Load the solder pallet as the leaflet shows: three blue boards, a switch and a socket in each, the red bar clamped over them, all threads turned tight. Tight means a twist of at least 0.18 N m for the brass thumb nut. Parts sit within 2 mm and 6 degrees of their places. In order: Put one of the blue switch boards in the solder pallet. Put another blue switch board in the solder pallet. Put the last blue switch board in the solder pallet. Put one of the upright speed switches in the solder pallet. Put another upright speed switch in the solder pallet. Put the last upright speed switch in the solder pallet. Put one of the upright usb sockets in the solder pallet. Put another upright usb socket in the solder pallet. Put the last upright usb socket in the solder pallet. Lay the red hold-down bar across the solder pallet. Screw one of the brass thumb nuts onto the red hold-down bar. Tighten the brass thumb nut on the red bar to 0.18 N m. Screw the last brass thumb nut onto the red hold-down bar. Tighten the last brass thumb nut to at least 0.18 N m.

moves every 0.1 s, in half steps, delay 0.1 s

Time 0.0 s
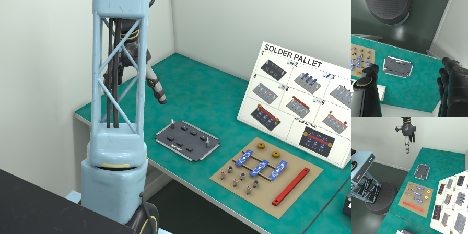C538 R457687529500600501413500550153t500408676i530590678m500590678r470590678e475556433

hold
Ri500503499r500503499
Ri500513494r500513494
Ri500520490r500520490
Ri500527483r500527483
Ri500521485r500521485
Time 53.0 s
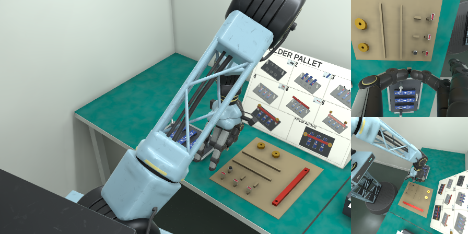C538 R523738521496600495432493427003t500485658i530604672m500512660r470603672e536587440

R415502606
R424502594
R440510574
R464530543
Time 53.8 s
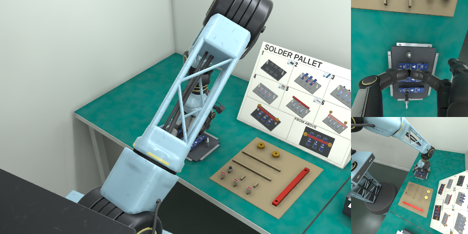C538 R503746545497600495432494427003t500485658i530603672m500512660r470603672e526600464

hold
hold
hold
R502500498502500500500
R504502500502500498500
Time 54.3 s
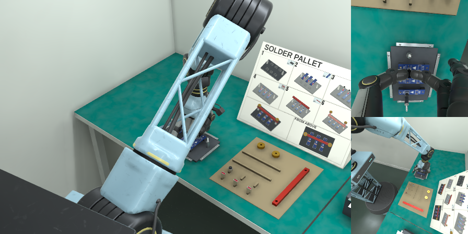C538 R503747545497600496432495427003t500485658i530603672m500512660r470603672e526601465

R504504500502500498500
R500504502
R498506500
R498506500
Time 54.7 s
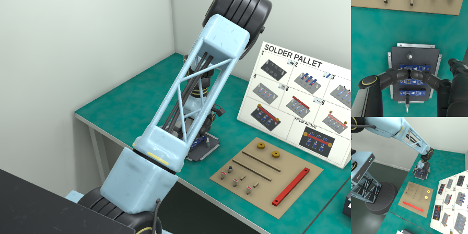C538 R504748546497600497432496426003t500485658i530603672m500512660r470603672e526601465

R500508500
hold
hold
hold
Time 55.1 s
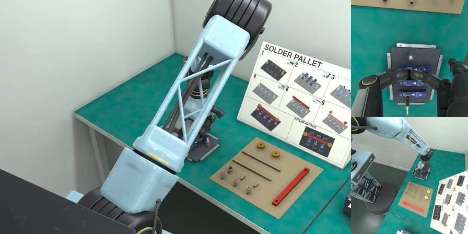C538 R504750546497600497432496427003t500485658i530603672m500512660r470603672e526602465

Rt500502499m500497499
Rt500501500m500499500
Rt500499500m500501500
hold
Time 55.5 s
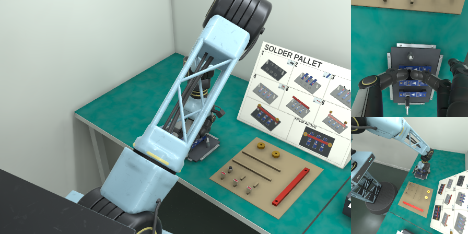C538 R504749546497600497432496426003t500485658i530603672m500512660r470603672e526602465

Rt500498500m500502500
Rt500497500i500509495m500503500r500509495
Rt500498500i500514491r500515490
Ri500515490r500515489
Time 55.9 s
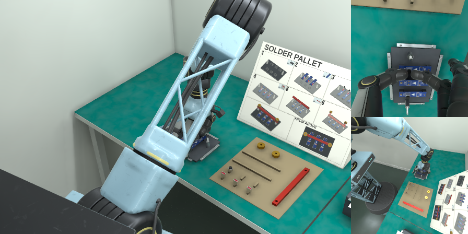C538 R504749546497600497432496426007t500484658i530605671m500514660r470605671e526602465

Ri500513491r500512491
Ri500509493r500508494
Rr500505496
Ri500502498
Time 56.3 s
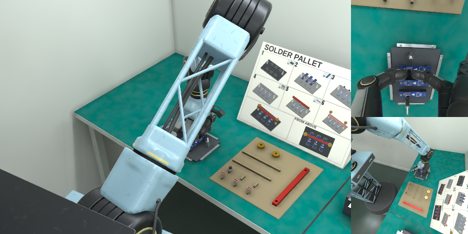C538 R504749546497600497432496426009t500483658i530622659m500515660r470624658e526602465

Rr500501499
Ri500503497
R500490500
R500476498
R509456485r500502498
R523442464
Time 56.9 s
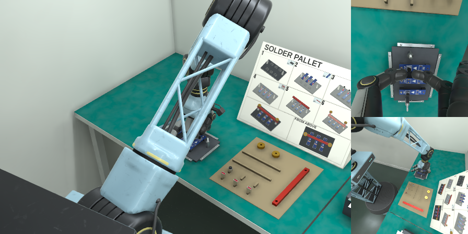C538 R504746545498600497432496426009t500483658i530622659m500515660r470623659e525601464

R548450432500502502500i500504496
R564472403498500504500
R575494384496500504500
R578500380496500504500
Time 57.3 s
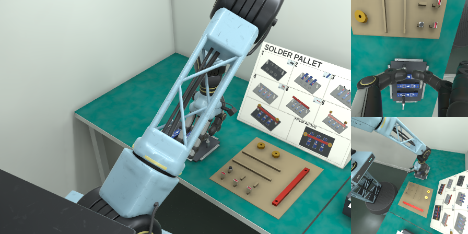C538 R513738531497600497432495427009t500483658i530622659m500515660r470623659e529591452

R569518391496500504500
R557540410
R536550445
R518542475
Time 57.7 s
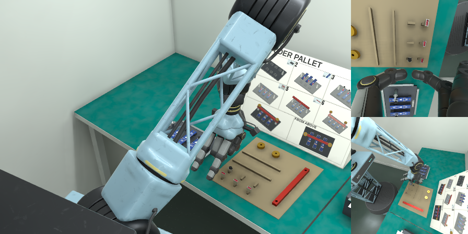C538 R527744510495600495432493427009t500483658i530622659m500515660r470623659e537587439

R505524492
hold
hold
hold
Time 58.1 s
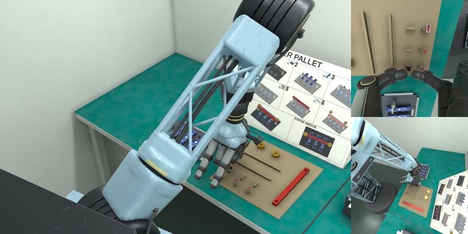C538 R528748508495600494432492427009t500483658i530622659m500515660r470623659e539590439

R500500502
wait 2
R500502500
R500506500
R500510500
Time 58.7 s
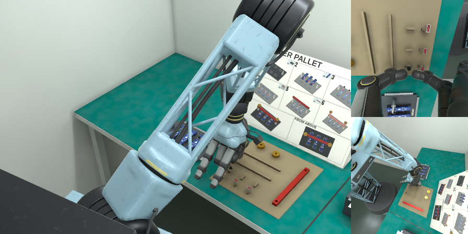C538 R528748509495600494432492427009t500483658i530622659m500515660r470623659e539590439

R500512500
R500514500
R500514500
R500510500
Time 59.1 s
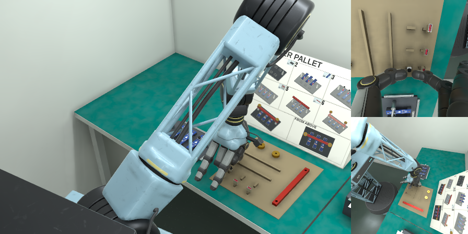C538 R528750509495600494432492427009t500483658i530622659m500515660r470623659e540591441

R500506498
hold
hold
hold
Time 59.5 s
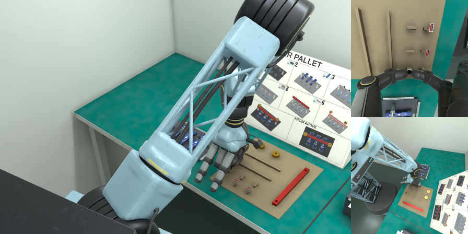C538 R528752509495600494432492427009t500483658i530622659m500515660r470623659e540592441

Rt500503500i500503498m500497500r500502498
Rt500505500m500495500
Rm500495500
Rt500504500m500495500
Rt500500499i500500501m500497498r500502498
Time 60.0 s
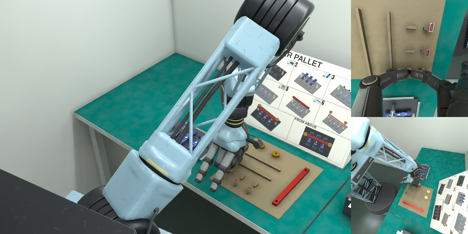C538 R528752509495600494432492427003t500486658i530624657m500512661r470622660e540592441

Rt500502498i500493506m500495497r500499501
Rr500496504
Rt500504498i500492507r500494504
Ri500497502r500494504
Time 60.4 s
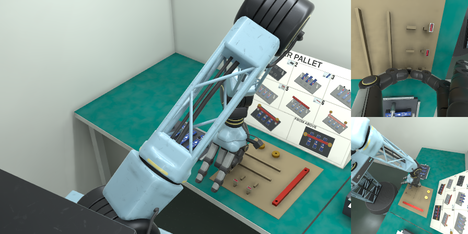C538 R528752508495600494432492427003t500485658i530615665m500511660r470618663e540592441

Ri500499501r500493505
Rt500503498i500499501r500492505
Ri500497502r500492505
R500498500i500498501r500494504
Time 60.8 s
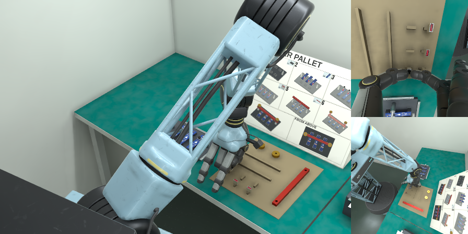C538 R528752509495600494432492427003t500485658i530614666m500512660r470609669e540592441

R500494500r500495503
R500484502
R498474502
R489458513
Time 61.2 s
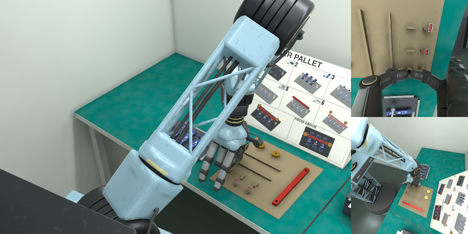C538 R528750509495600494432492427003t500485658i530607671m500512660r470603672e540591441

R475446532
R455454565
R435478589500500500500
R423496608
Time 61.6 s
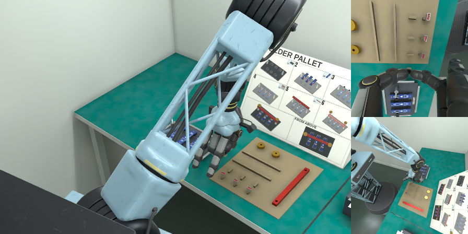C538 R522741517495600495432493427003t500485658i530606671m500512660r470603672e536588440

R419500612502500498500
R419500612
R419502610504500496500
R430512597
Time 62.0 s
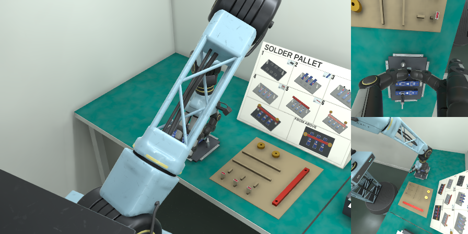C538 R505741539496600495432493427003t500485658i530606671m500512660r470603672e528594456

R444524576
R468532544
R486530519
R498520502
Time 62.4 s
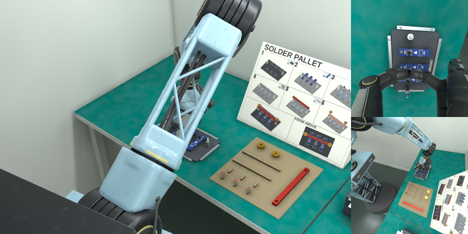C538 R495746553497600496432495427003t500485658i530606671m500512660r470603672e521603470

hold
hold
hold
hold
hold
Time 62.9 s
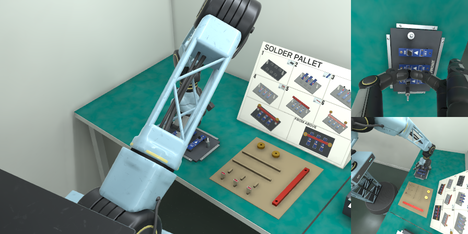C538 R495747553497600497432495427003t500485658i530606671m500512660r470603672e521604470

hold
R500502498
R500504498502500500500
R498506500
R498506500
R500508502
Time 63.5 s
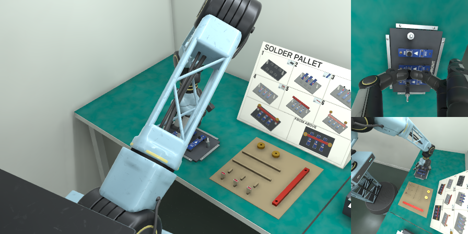C538 R495748553497600497432496427003t500485658i530606671m500512660r470603672e521604470

R500508500
hold
hold
hold
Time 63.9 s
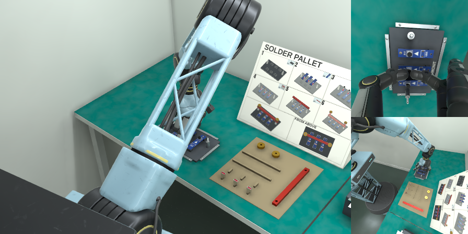C538 R495749553497600497432496427003t500485658i530606671m500512660r470603672e521604471

Rt500502499i500504498m500497499
Rt500501500i500501500m500499500
R500498500t500499500m500501500
hold
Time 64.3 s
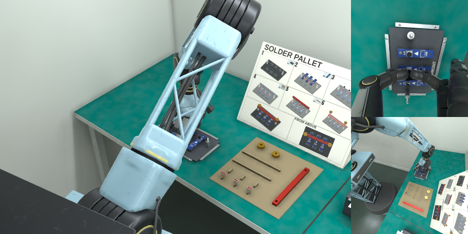C538 R495749553497600497432496427003t500485658i530608670m500512660r470603672e521604471

Rt500498500i500499501m500502500
Rt500497500i500508494m500504500r500510494
Ri500512491m500503500r500515490
Ri500513490r500516489
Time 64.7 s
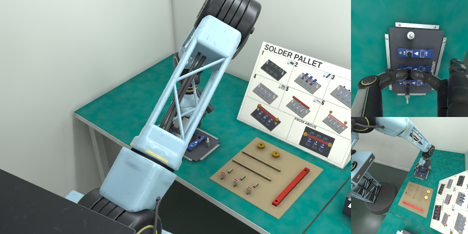C538 R495749553497600497432496427007t500484658i530608670m500514660r470605671e521604470

Ri500511491r500512491
Ri500507494r500507494
Ri500505496r500504496
hold
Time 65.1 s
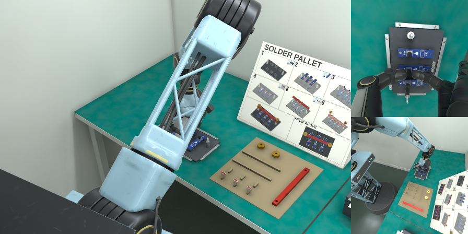C538 R495749553497600497432496427010t500482658i530622659m500515660r470622659e521604470

hold
R500488500t500499500m500501500
R502474496500502500500e505488486
R512460481500514500500
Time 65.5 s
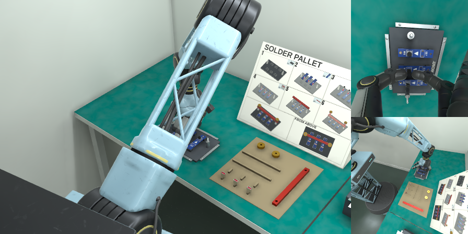C538 R495749553496600497432496427010t500482658i530625657m500516660r470624657e521604470

R527456458500530498500
R546466427500556498500
R558484400500576498500
R569498383500588498500
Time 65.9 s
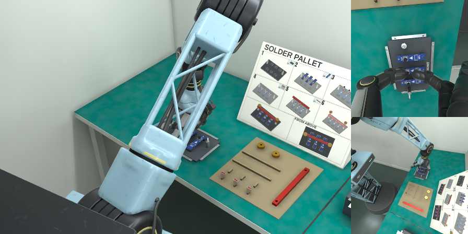C538 R500741545497600499419497442012t500481658i530625657m500516660r470624657e521595462

R572498379500590498500
R572498377498590498500
R574498377498590498500
R572500379496590498500
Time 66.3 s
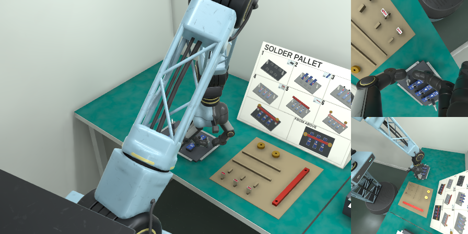C538 R514741522498600501400498500012t500481658i530625657m500516660r470624657e518581450

R569502385496588498500
R558514402496574498500
R544526425498556498500
R525532458498532500500
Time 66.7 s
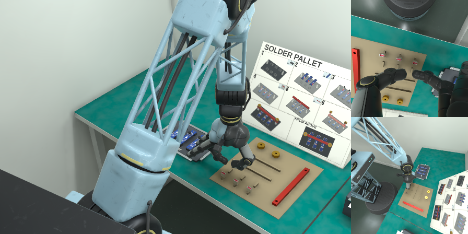C538 R529742497500600501420499560012t500481658i530625657m500516660r470624657e515573441

R511528483
R502518498498502500500
hold
R498500500
